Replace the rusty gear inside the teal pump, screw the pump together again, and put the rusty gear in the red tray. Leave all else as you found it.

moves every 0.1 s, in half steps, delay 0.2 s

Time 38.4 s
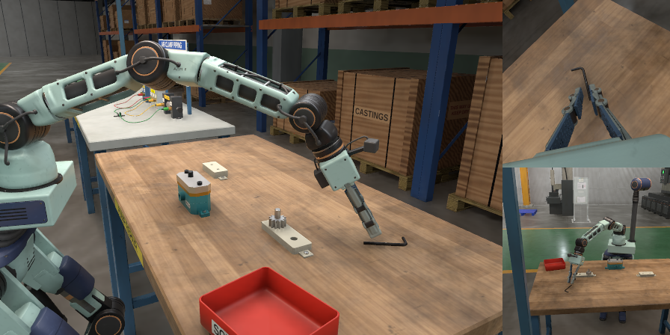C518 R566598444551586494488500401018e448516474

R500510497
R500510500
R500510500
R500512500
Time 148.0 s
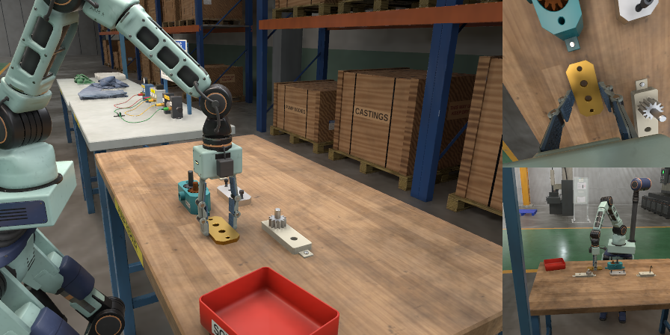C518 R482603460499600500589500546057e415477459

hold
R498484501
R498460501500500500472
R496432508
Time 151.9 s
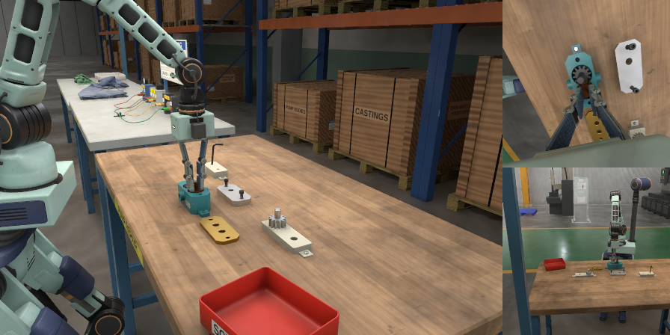C518 R465591494500600501589500547013e399465475

hold
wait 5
R500482500
R500464500
R500438500
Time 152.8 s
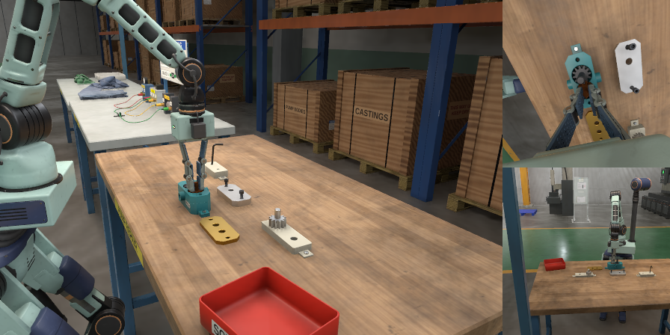C518 R465590494500600501589500546013e399465475

R502418499500502500500
R503402488503510500500
R509420468504520502500
R521458432511542504500
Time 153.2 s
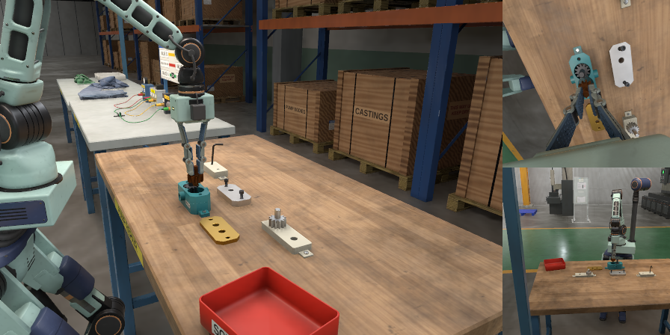C518 R465577494500600500589500545013e393463476

R533490400516562505500
R540502383518572504500
R540502383517574500500
R539502386515574496500
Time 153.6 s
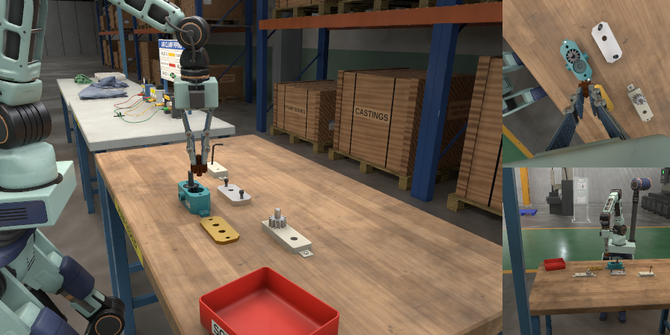C518 R471568477499599510599500511013e390462473

R540502383515574494500
R540502380516574491500
R540502383516572491500
R541502382513574488500
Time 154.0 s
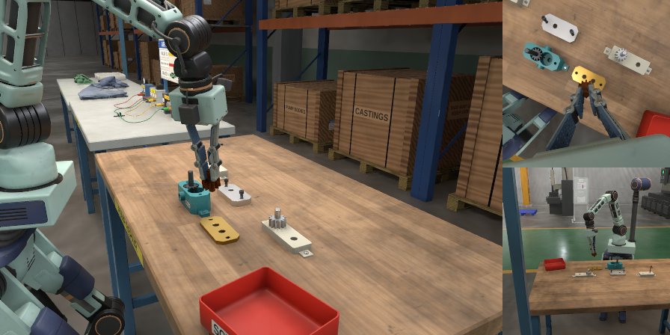C518 R480569452510597521590500456013e396465463

R543502383510574487500
R540500383508574484500
R541502382507574482500
R541508384504574482500
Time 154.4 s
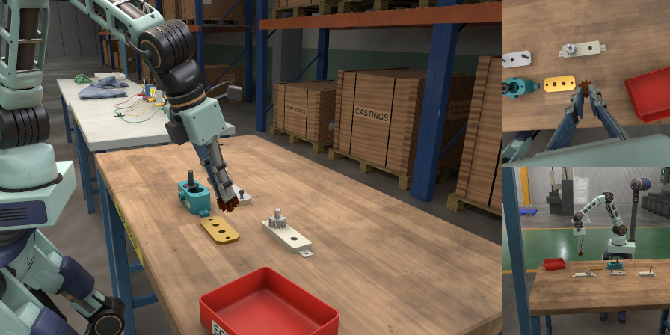C518 R489570426531593520552501415013e398469455

R540514390501574482500
R536524398498574481500
R531530412497570482500
R529536418495568484500
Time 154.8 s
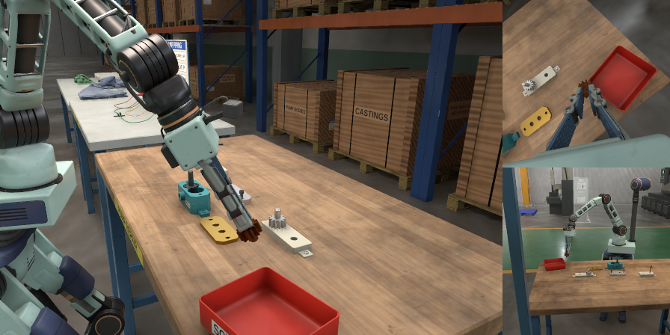C518 R497572401549587500499501400013e401472450

R528540424492564486500
R523534440492552489500
R518522461493536490500
R510508480495520494500
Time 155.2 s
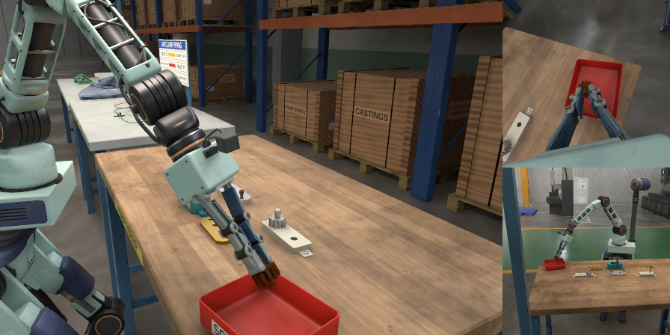C518 R503581383551581472452501412013e410476450

hold
hold
R500498503
hold
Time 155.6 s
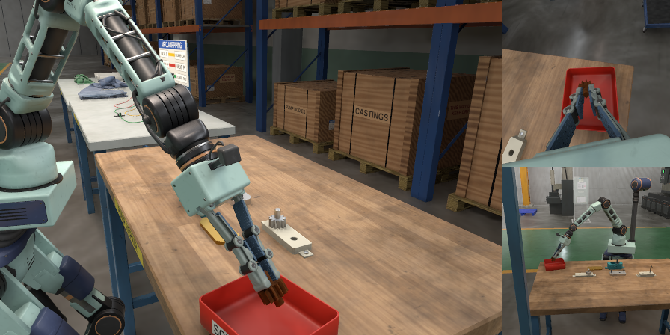C518 R505583378550579464441500419013e416479454

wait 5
R501500502
hold
hold
hold
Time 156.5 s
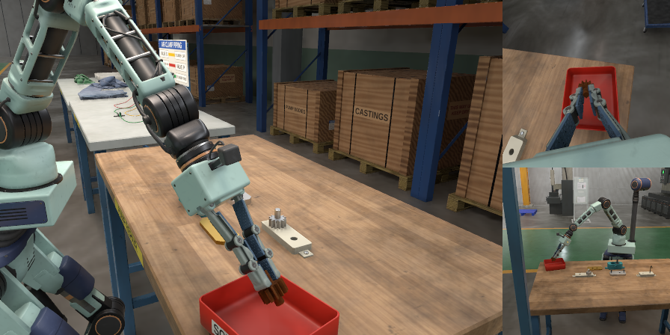C518 R505583379550579464441500419013e416479454

R494520499
R490542497
R493554498
R497550500
R498538501
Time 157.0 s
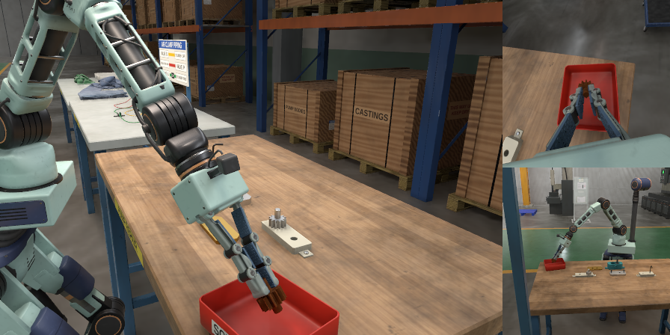C518 R504588379550579464441500419013e416481451

R500522500
R500510500
hold
hold
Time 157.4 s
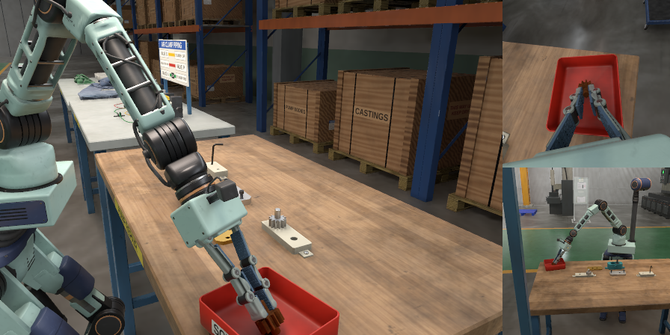C518 R504596378550578464441500419013e418484447

R500500500500500500500
hold
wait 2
R500500500500500500529
hold
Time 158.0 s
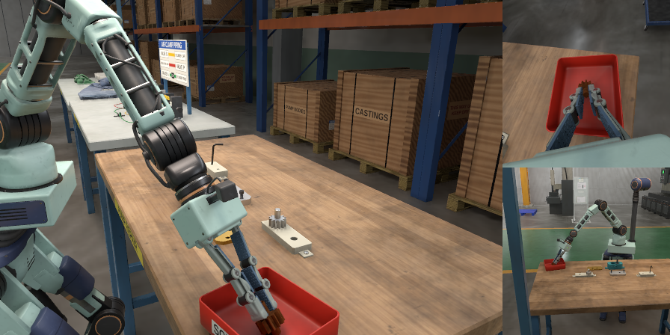C518 R504596378550578463441500419013e418484447

hold
hold
hold
hold
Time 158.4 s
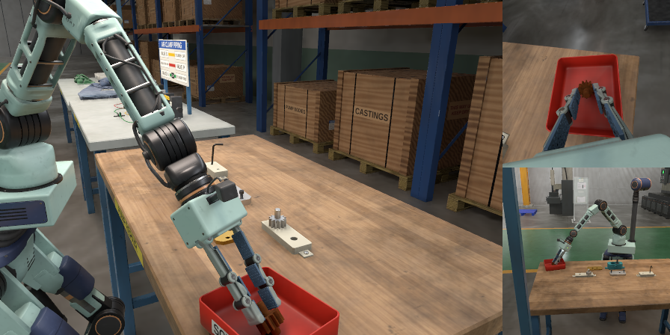C518 R504596378550578463441500419040e418484447

R497494502
R490480507501500502500
R482464513
R479448518501500502500
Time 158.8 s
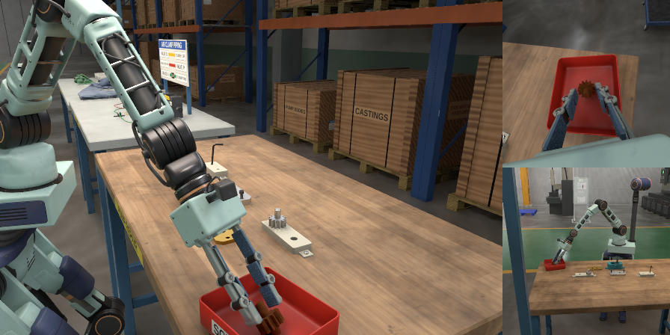C518 R503595379550578463441500419042e417483447

R477438522504494505500
R479426538507482510500
R485430554508464514500
R503456575509438518500
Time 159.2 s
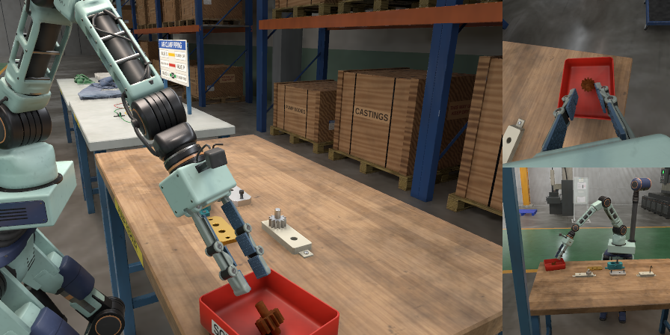C518 R499583383549580467444500417042e412477453

R520484587507416522500
R528500591504408522500
R527502590501408522500
R525502591497408520500
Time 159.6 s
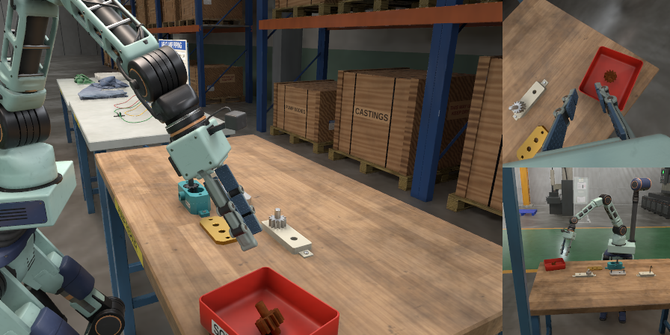C518 R500575400547588495490499400042e405473452

R525502591494408519500
R527502590490410517500
R526502588488410517500
R525500586485410514500
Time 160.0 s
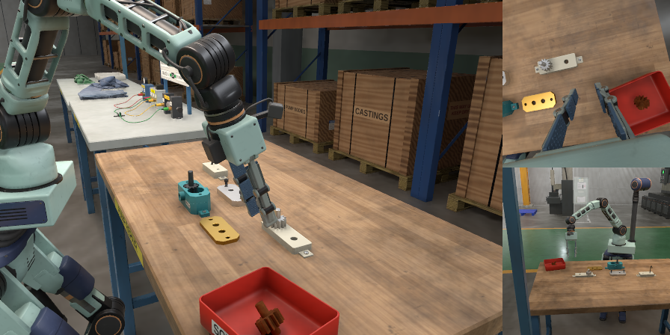C518 R506575420527595518557500418042e413480447

R526502588483408510500
R526504588482410506500
R527508587480412503500
R527516582480414500500
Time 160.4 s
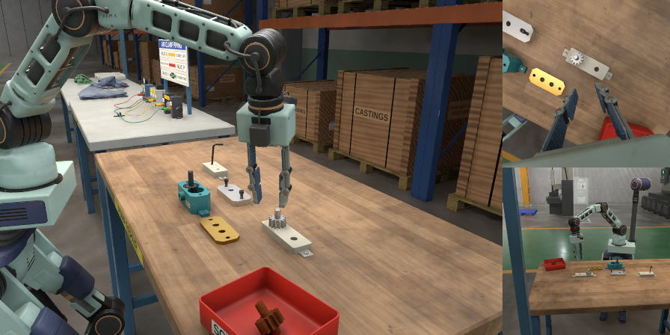C518 R512576439505598517596500474042e425488451

R525522576482420499500
R519522558486438495500
R510516537492460496500
R505508516496482498500
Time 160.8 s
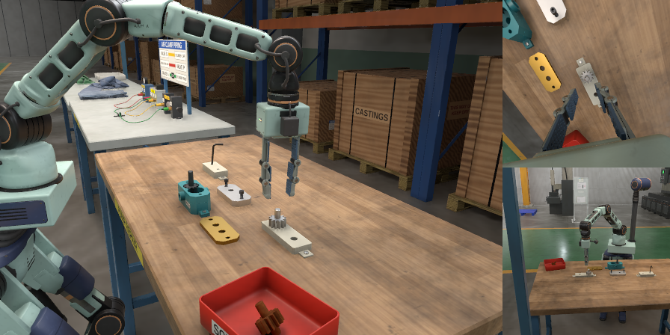C518 R517579456498600503594501534042e432492460

R504502505499496498500
hold
R499500498
hold
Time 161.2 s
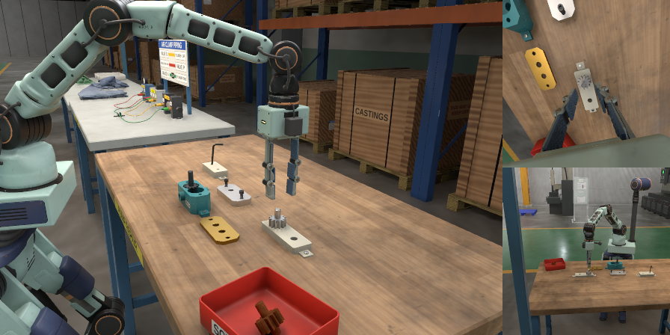C518 R518581460500600500589500546042e433492463

R500500500
hold
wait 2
R497516500500500500486
R493534500
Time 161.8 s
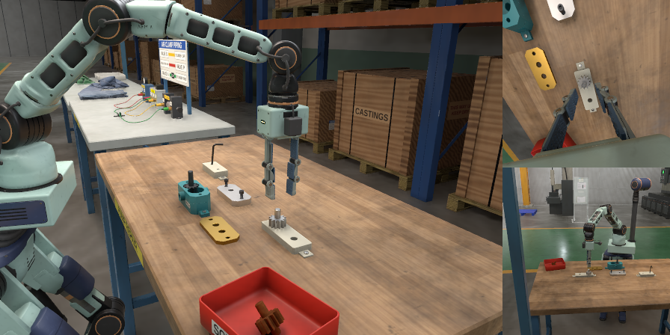C518 R518581460500600500589500546042e432491463

R493544500501500502500
R494544499e507508502
R499540498
R500534500
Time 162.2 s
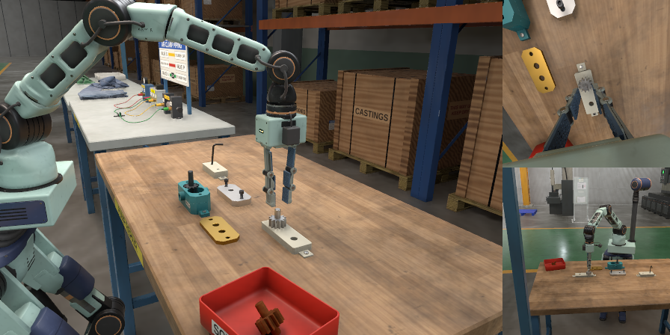C518 R517587460500600500589500546028e433492462

R500520500
hold
hold
R502500499500500500481
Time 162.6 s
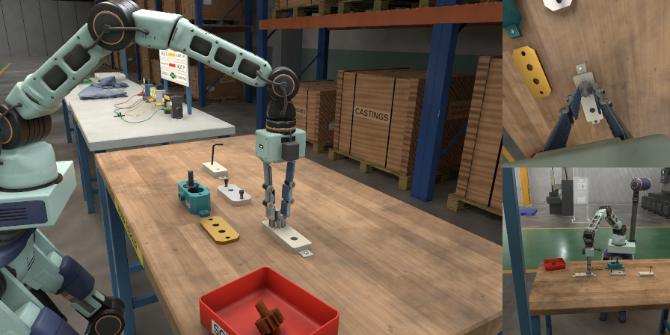C518 R517594460499600500589500546028e434494463

hold
R500500500
hold
hold
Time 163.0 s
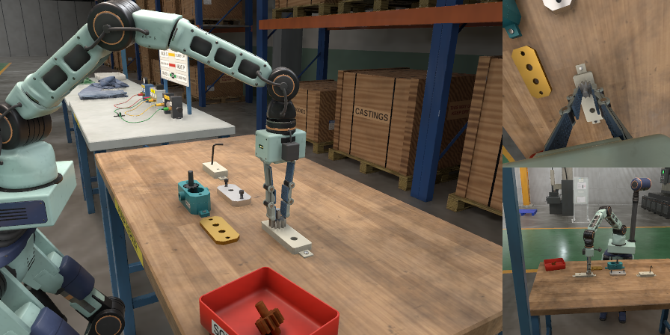C518 R517594460499600500589500546019e435494463

hold
hold
R500498500500500500490
hold
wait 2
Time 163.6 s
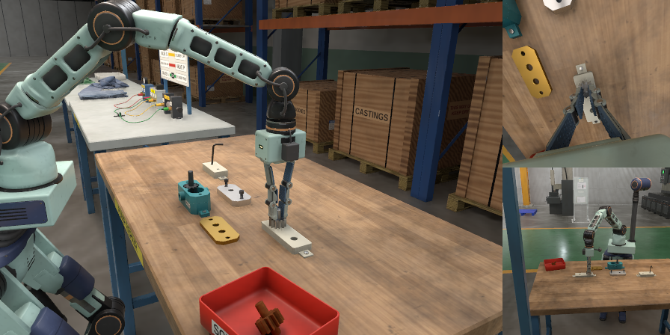C518 R517594460499600500589500546013e435494463

hold
hold
R500482500
R497462502
R478440514
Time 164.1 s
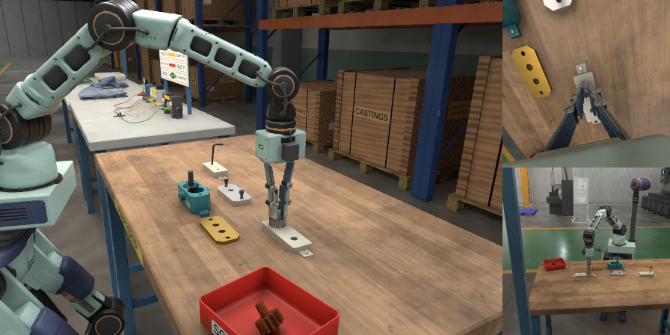C518 R517594460499600500589500546013e434494463

R456430531
R429436548
R410454560500500500500
R400472567
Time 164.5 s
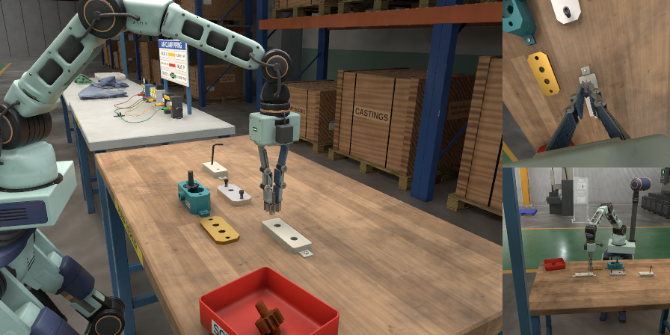C518 R512583463500600500589500546013e428486465

R397486569501502502500
R397494572
R397496572
R405498563
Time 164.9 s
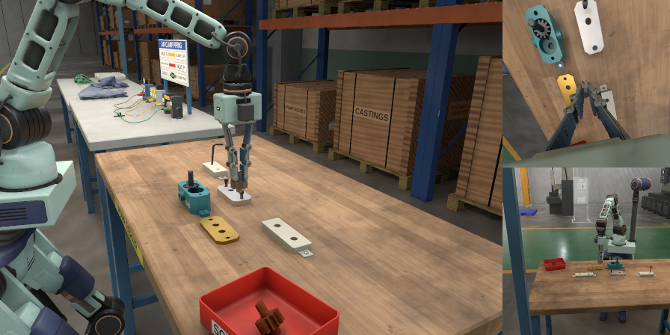C518 R491576477501600500589499546013e410471471

R418504554
R438514541
R459520528
R482516513
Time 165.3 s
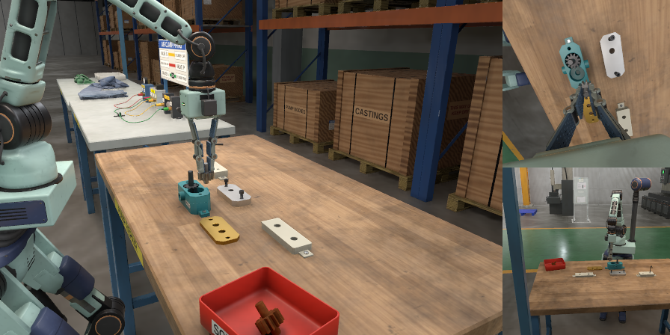C518 R470576490501600500589499545013e394463477

R495504504
hold
hold
R502498499500502500500
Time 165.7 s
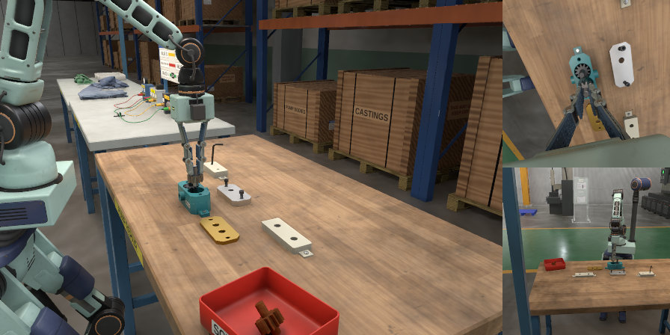C518 R465579494500600500589500546013e392462478

hold
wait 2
R500500500
R498504501
R498506501
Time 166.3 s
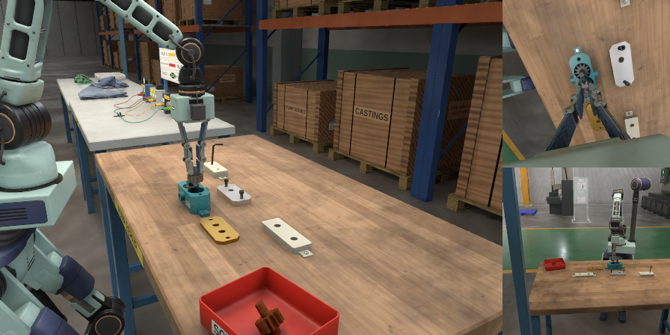C518 R465579494500600500589500545013e392462478

R500508500500498500500
R500510500
R500510500
R500510500
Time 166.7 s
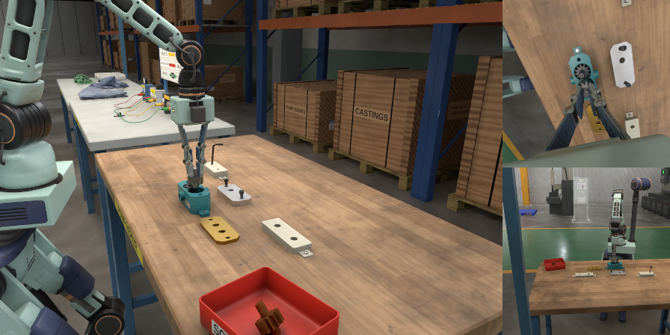C518 R465581494500600500589500545013e393463478

R500508500
R500508500
R500510500
R500510500
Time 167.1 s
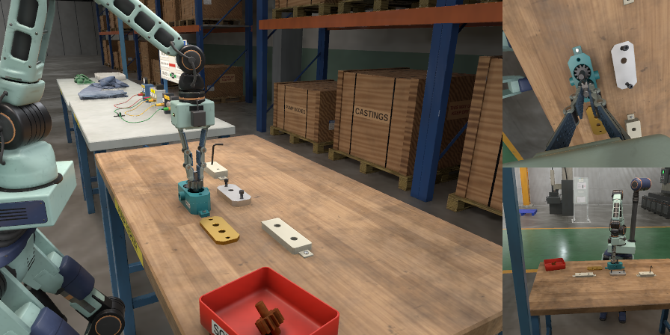C518 R465583494500600500589500545013e394463478

R500510500
R500510500
R500510500
R500510500
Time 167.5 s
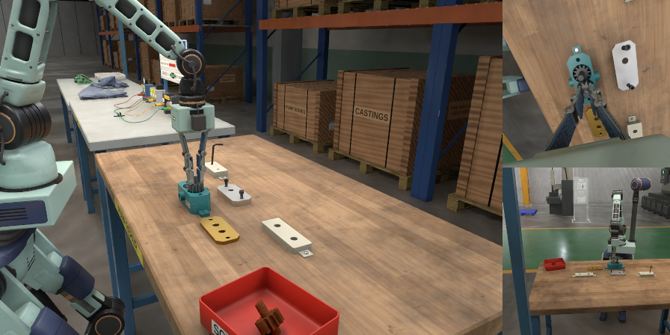C518 R465586494500600500589500546013e396464478

R500508500
R500508500
R500510500
R500510500
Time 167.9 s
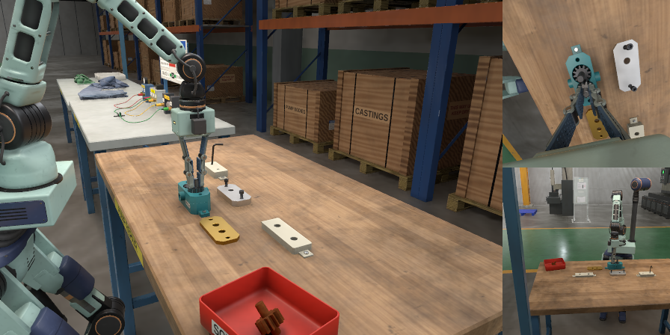C518 R465588494500600500589500545013e397464478

R500510500
R500510500
R500510500
R500498500
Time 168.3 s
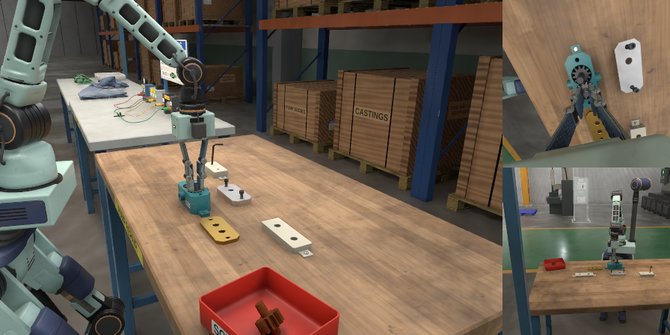C518 R465591494500600500589500545013e399465478

hold
hold
hold
hold
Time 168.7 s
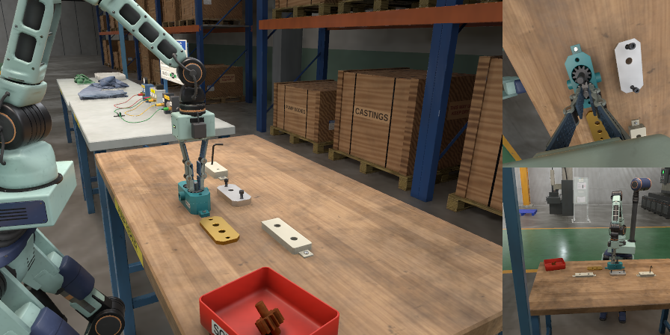C518 R465590494500600500589500545013e399465478

hold
R500500500500500500515
hold
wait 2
R500490500
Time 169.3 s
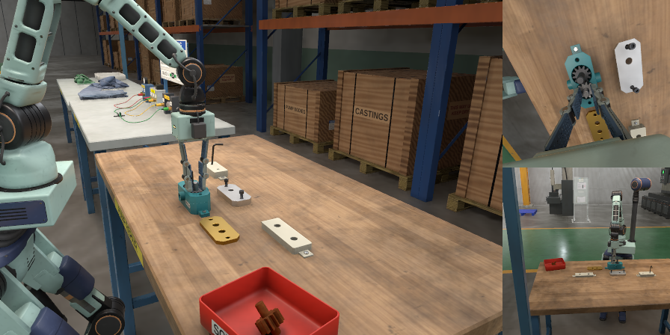C518 R465590494500600500589500545028e399465478

R500466500
R504446492500500500540
R516438475500500500540
R530446447500500500540
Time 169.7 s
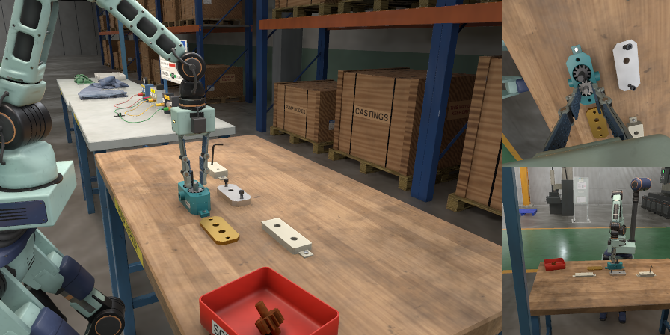C518 R465586494500600500589500546028e397464478

R545470416500500500540
R553494398500500500530
R554512392
R545532406
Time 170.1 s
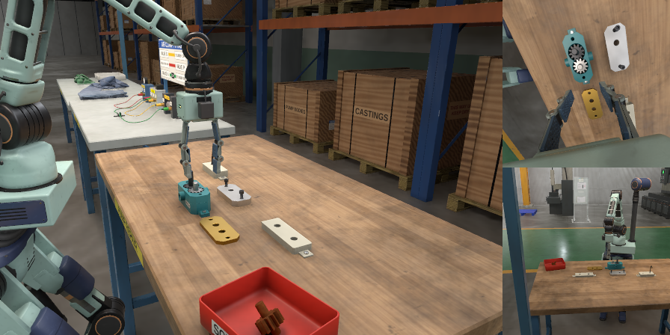C518 R473576480500600500589500545069e395463475

R531562434
R519574458
R510562477
R505542486499498498500
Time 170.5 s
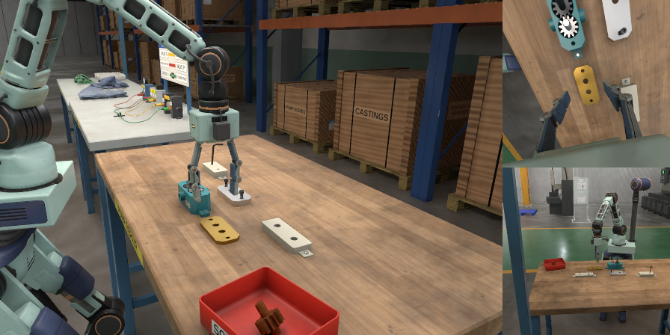C518 R481586462500600501589500545078e406469467

R501520494
hold
hold
hold
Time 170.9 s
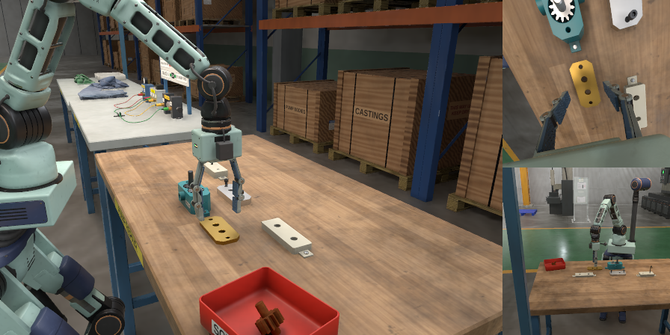C518 R482593460500600501589500546078e411473465

hold
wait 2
R500518500498502501494
R502538499
R502546499
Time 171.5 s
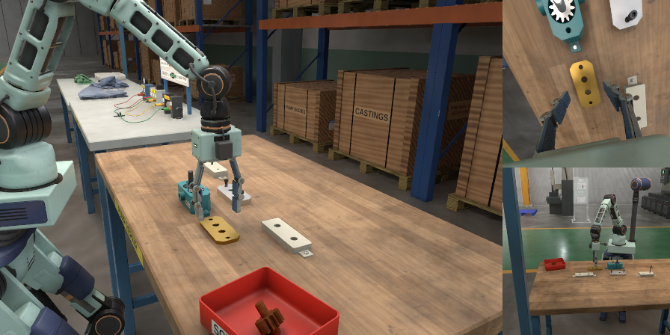C518 R482593460500600500589500546078e411472465

R500540500
R498524501
hold
R500500500
